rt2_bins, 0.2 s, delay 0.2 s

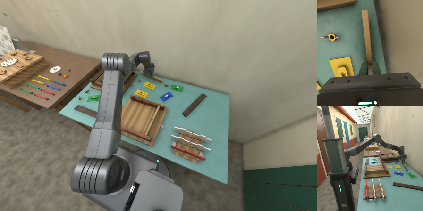R 211 -770 34, -4 -23 -97, -16 -96 23, 11. Base. Head -68 56. Camera -143 -70 710, 21 -52 -83, -93 -37 0

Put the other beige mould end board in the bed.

0 128 134 139 128 128 124 255 128 128 128 128 128
